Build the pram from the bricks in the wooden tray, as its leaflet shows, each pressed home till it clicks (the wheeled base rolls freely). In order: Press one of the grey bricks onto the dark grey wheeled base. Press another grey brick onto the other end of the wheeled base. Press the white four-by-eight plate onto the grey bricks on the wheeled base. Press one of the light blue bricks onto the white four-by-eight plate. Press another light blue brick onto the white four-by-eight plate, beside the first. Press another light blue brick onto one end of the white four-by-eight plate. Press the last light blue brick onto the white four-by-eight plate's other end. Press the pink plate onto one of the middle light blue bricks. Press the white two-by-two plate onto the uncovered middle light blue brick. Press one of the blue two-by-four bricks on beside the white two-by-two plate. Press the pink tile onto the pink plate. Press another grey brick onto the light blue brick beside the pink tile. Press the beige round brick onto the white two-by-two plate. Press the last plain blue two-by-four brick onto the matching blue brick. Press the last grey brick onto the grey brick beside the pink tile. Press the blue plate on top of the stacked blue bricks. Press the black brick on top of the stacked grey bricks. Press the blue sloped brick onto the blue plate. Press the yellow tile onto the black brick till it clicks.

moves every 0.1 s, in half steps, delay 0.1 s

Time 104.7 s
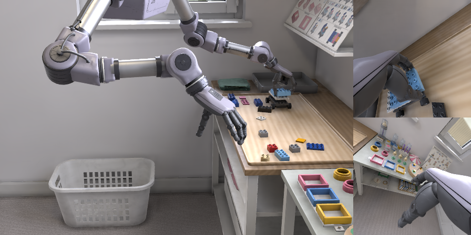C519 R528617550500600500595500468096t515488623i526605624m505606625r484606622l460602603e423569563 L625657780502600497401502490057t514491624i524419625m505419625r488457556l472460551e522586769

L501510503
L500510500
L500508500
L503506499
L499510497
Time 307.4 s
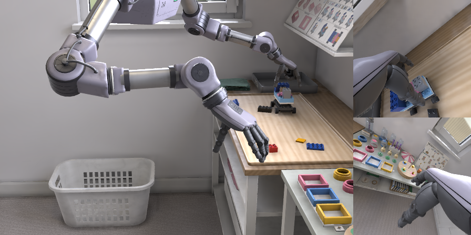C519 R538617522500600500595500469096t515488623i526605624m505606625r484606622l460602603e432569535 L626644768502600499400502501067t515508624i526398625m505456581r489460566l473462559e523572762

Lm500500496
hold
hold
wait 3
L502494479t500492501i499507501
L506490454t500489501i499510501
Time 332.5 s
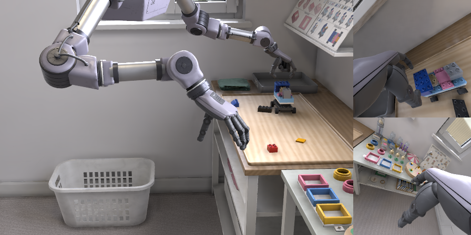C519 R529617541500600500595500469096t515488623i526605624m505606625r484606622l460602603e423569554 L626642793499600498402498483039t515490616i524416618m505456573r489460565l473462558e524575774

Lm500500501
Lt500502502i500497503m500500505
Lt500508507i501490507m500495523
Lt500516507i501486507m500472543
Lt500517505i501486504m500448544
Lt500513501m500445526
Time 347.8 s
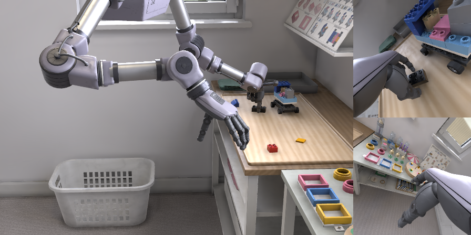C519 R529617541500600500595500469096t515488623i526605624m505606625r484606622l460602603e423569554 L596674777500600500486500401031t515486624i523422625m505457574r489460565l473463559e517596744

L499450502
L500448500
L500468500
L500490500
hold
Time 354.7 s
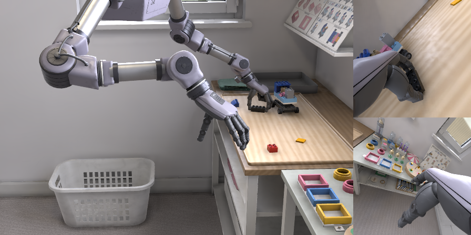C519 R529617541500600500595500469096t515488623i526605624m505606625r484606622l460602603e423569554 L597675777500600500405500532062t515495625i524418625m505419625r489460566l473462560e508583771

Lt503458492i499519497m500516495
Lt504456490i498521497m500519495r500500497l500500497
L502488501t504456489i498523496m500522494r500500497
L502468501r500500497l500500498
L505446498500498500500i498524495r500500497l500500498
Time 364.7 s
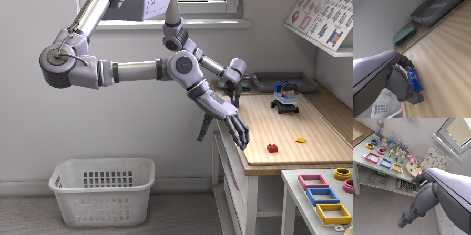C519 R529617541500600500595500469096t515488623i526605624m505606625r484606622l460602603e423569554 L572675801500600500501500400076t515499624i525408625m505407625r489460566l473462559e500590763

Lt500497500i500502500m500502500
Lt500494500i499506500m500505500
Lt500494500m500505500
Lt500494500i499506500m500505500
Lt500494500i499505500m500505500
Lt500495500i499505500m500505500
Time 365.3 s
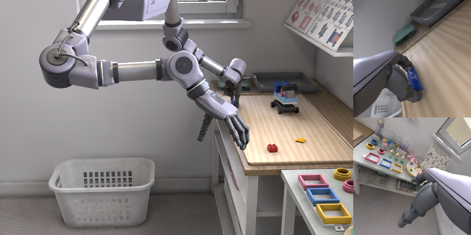C519 R529617541500600500595500469096t515488623i526605624m505606625r484606622l460602603e423569554 L572675801500600500501500400064t515493624i524414625m505413625r489460566l473462559e500590763

Lt501500500i500501500m500505500
Lt501491500i500504500m500503499
Lt502474497i499512499m500510498r500500498l500500498
Lt503458491i498519498m500517496r500500497
L500496500t503456488i498522497m500520495l500500497
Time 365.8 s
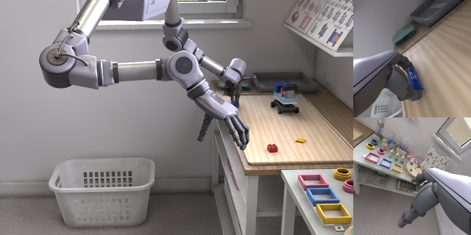C519 R529617541500600500595500469096t515488623i526605624m505606625r484606622l460602603e423569554 L572675801500600500501500400058t515489624i524416625m505416625r489459565l473462558e500590763

L502478501t504456487i498524496m500522494r500500497
L506454501500504500500r500500497l500500498
L519432498500516500500l500500498
L532420494500526500500r500500497l500500498
L542426492499530502500
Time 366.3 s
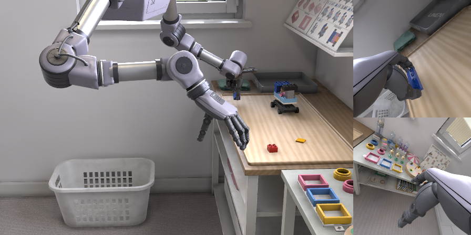C519 R529617541500600500595500469096t515488623i526605624m505606625r484606622l460602603e423569554 L575664800500600501493501400057t514488624i524416625m505416625r489459560l473462555e497586769

L547438492497534501500r500499497l500499498
L549448491498538499500
L547456490500538500500
L548464489500538500500r500499499l500499498
L547470490500536500500
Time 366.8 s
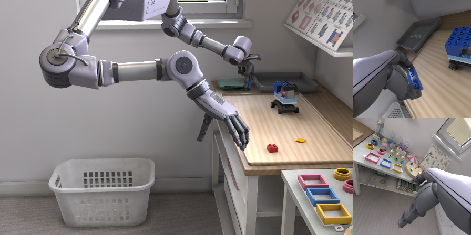C519 R529617541500600500595500469096t515488623i526605624m505606625r484606622l460602603e423569554 L587649798500600500461500408057t514488624i524416625m505416625r488458557l473461552e498577780

L548472493500536500500
L548474493498536499500
L548476493498536499500
L547480492500538500500
L547484490501538498500
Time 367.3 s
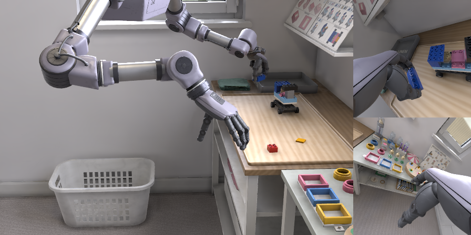C519 R529617541500600500595500469096t515488623i526605624m505606625r484606622l460602603e423569554 L600642796499600500432500426057t514488624i524416625m505416625r488458556l472460551e503573783

L547486490501536498500
L547486490498536499500
L549488491498536499500
L548492493500536500500
L545498491500536500500
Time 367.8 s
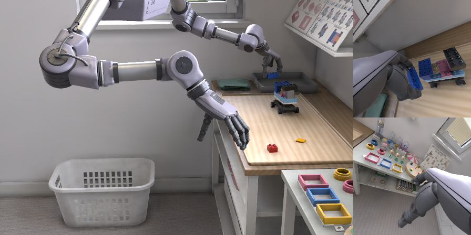C519 R529617541500600500595500469096t515488623i526605624m505606625r484606622l460602603e423569554 L614639793500600500411500454057t514488624i524416625m505416625r488458556l472460551e510572782

L547500492500536500500
L545506491500534500500
L538514492501528498500
L527522496501522498500t506457487m500522495r500499499l500499500
L513516497
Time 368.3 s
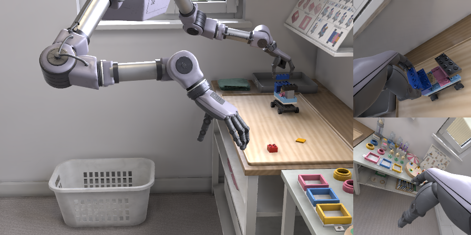C519 R529617541500600500595500469096t515488623i526605624m505606625r484606622l460602603e423569554 L625641791500600500402500482057t514488624i524416625m505416625r488458556l472460551e521575776

hold
hold
hold
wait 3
L497504501
L496508500499502497500
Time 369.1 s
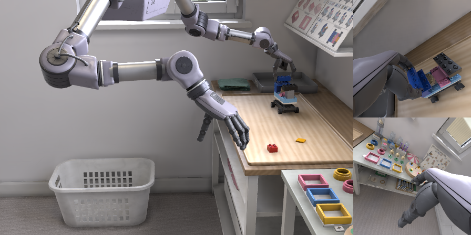C519 R529617541500600500595500469096t515488623i526605624m505606625r484606622l460602603e423569554 L626642791500600500401500485057t515488624i524416625m505416625r488457555l472459551e523576774

L496508500
hold
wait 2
L500502500
L501504498
L501504498
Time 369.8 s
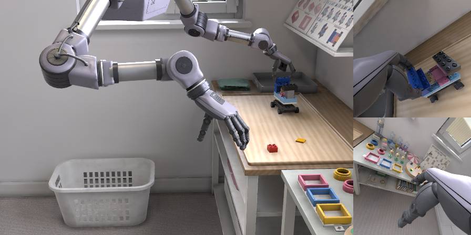C519 R529617541500600500595500469096t515488623i526605624m505606625r484606622l460602603e423569554 L625643791501600500401501486057t515488624i524416625m505416625r488457555l472459551e523576774

L500504500
L500504500
L501506498
L499512497
L495518497
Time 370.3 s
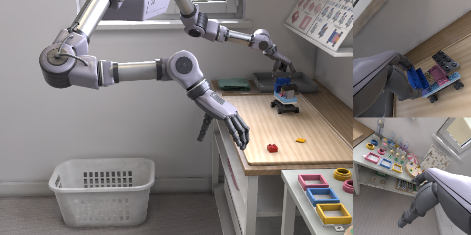C519 R529617541500600500595500469096t515488623i526605624m505606625r484606622l460602603e423569554 L625644791501600500401501486057t515488624i524417625m505416625r488457555l472459551e523576773

L491524495499500502500
L488528494
L488526494
hold
hold
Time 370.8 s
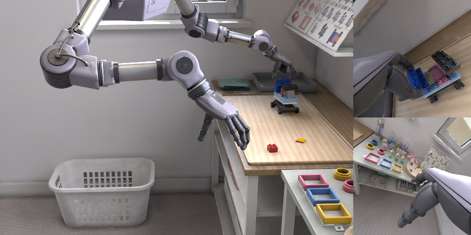C519 R529617541500600500595500469096t515488623i526605624m505606625r484606622l460602603e423569554 L626645790502600500401502486057t515488624i524417625m505416625r488457555l472459551e523577772

hold
L485532495498498504500
L482538491
L482538491
L481534493498500504500
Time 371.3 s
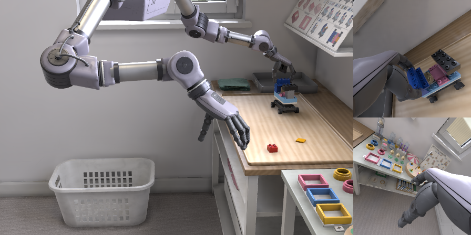C519 R529617542500600500595500469096t515488623i526605624m505606625r484606622l460602603e423569554 L626646790501600500401501486057t515489624i524417625m505416625r488457555l472459551e523577772

L487522498
L493508501499500502500
L495506502
hold
hold
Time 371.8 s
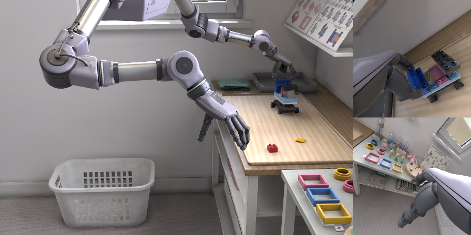C519 R529617541500600500595500469096t515488623i526605624m505606625r484606622l460602603e423569554 L626645790501600500401501486057t515488624i524417625m505416625r488457555l472459551e523577772

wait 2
Lt503466493i499518498m500516497
Lt501488499i500506500m500506499
Lt500501500i500499500m500500501
Lm500499500
Lt500501500
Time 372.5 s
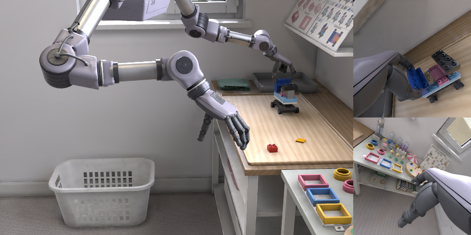C519 R529617541500600500595500469096t515488623i526605624m505606625r484606622l460602603e423569554 L626645790501600500401501486059t515490624i524415625m505415625r488457555l472459551e523577772

Li500499500m500500499
Lt500502500i500498500m500498500
Lt500506500i501494500m500494500r500501503l500501502
Lt500509500i501490500m500490500r500503506l501502505
Lt500506500m500491500r500503506l501503505
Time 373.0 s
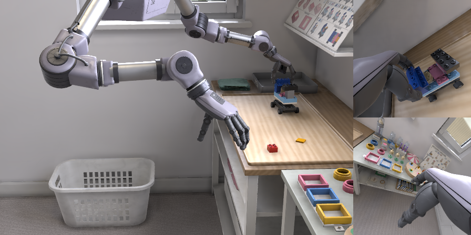C519 R529617541500600500595500469096t515488623i526605624m505606625r484606622l460602603e423569554 L625646790501600499401501486067t515493624i524411625m505411625r488457556l472460551e523577772

Li500498500m500497500r500502506l500502506
Lt501500500i500503500m500502500r500500505
Li500504500m500504500l500500503
Lt500499500i500503500m500504500r500500502
Li500502500
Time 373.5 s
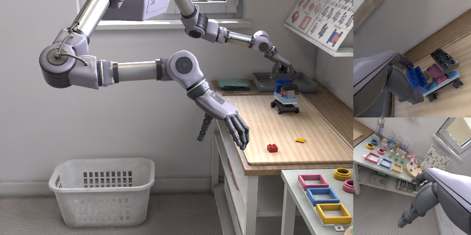C519 R529617541500600500595500469096t515488623i526605624m505606625r484606622l460602603e423569554 L625646790501600499401500486077t515499624i525407625m505406625r489460565l473463559e523577772

hold
L500498500
hold
L500496500
L500486500
L500472500
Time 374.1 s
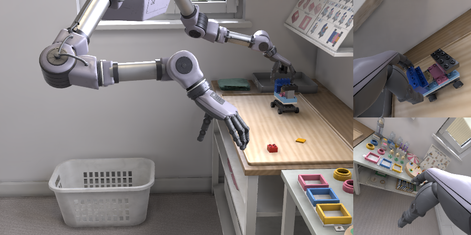C519 R529617541500600500595500469096t515488623i526605624m505606625r484606622l460602603e423569554 L625646790501600499401501486075t515498624i525408625m505408625r489460566l473463559e523577772

L500464500
L500462500
L500476500
hold
hold
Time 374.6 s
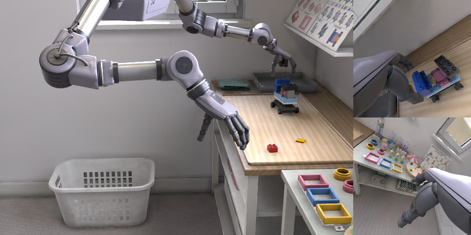C519 R529617541500600500595500469096t515488623i526605624m505606625r484606622l460602603e423569554 L625638790501600500401501486075t515498624i525408625m505408625r489460566l473463559e521573777

hold
hold
Lt500501501i500498501m500506499
Lt500506501i500494501m500526491
Lt500510500i501490500m500540473
Lt501511498i501490499m500538457
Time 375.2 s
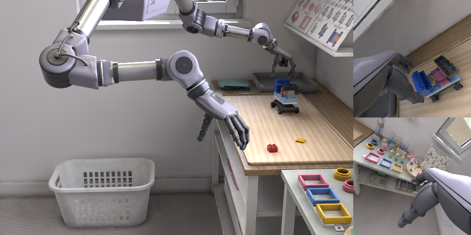C519 R529617541500600500595500469096t515488623i526605624m505606625r484606622l460602603e423569554 L625638790501600499401501486072t515502625i525404626m505426620r489460566l473463559e521573778

Lt501508498m500522465
hold
Lm500502493
Lm500500495
L500500496t500494501i500501500m500500495
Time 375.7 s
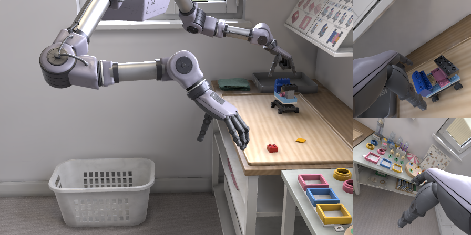C519 R529617541500600500595500469096t515488623i526605624m505606625r484606622l460602603e423569554 L625638790501600499401501486071t515512623i526395625m505457578r489460566l473463559e521573777

L500496478500502500500t500490501i500505501
L498496454500506500500t499488501i499508501m500500499
L500500426500510500500t499489499i499509500
L499504405500514500500t500489494i499510500
L499508392500516500500t500489489i499510495
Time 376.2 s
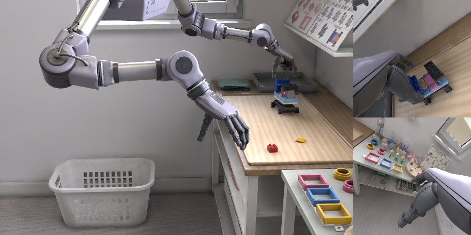C519 R529617541500600500595500469096t515488623i526605624m505606625r484606622l460602603e423569554 L625637778501600499400501491051t515497624i525406626m505457574r489460566l473463559e519576775

L498512394500516500500t500490486i499510491
L501514393500516500500t500490490i499510487
L500516390500516500500t500496495i499509489
L499518392500516500500t500496498i500504493
L498520394499516502500i500503497
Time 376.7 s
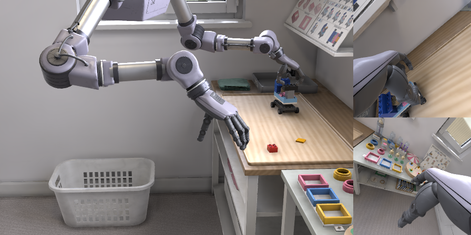C519 R529617541500600500595500469096t515488623i526605624m505606625r484606622l460602603e423569554 L624641749501600500400501506028t515483609i524423611m505457574r489460566l473463559e519588760

L499520392499516502500i500503499
L499522392500516500500t501496499i500502499m500500499
L498524394500516500500t500499500i500501500m500499500
L498526394500516500500t500499500i500502500m500499500
L500526399500516500500t500496500i499505499m500500498r500500498l500500499
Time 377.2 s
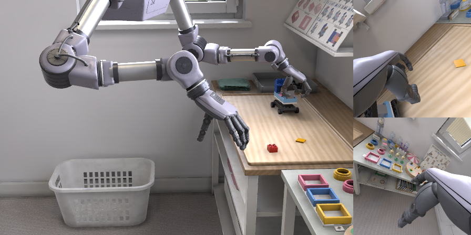C519 R529617541500600500595500469096t515488623i526605624m505606625r484606622l460602603e423569554 L624647720500600500402500521023t516479608i523426609m505456574r489460566l473463559e520596737

L500530394500516500500t501500500i500501500m500501500r500500501l500500501
L498534398500514500500t500502500r500500501l500500501
L499538401500514500500m500500501r500500501
L500544408500514500500
L500550421500512500500
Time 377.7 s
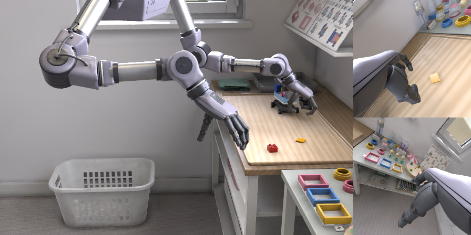C519 R529617541500600500595500469096t515488623i526605624m505606625r484606622l460602603e423569554 L624656693500600500406500535023t516480608i523427609m505457574r489460566l473463560e522598715

L498548447500508500500
L498540472
L500522491
L499506497498500499500
hold
